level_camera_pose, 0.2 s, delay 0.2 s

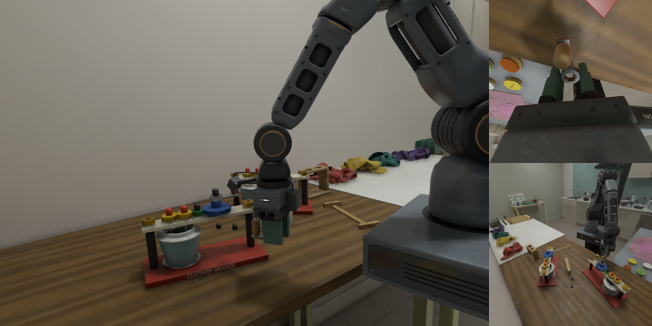R 48 264 591, 0 100 0, 44 0 90, 28. Base. Camera 365, -1 19 98, 100 6 0
R512566398500600500544500590028 B500500500

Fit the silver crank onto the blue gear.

R513556405500600500570500572017
